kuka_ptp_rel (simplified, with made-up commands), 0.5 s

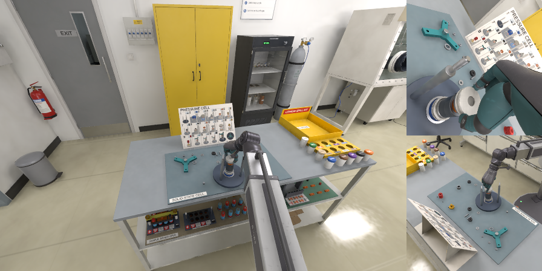R joints 0 99 84 18 -65 -44, 706 61 153, 11 -12 -99, 78 63 1, 25, tips 15 13 122, 15 75 123, 7 32 71, -8 28 65, -17 31 57. Torso joints 609. Base. Camera 42 176 757, 82 4 -57, 5 -100 0

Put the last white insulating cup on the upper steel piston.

PTP_REL {A1 0.05, A2 -0.44, A3 -1.6, A4 0.09, A5 0.40, A6 -0.20}
GRIP(10.3)
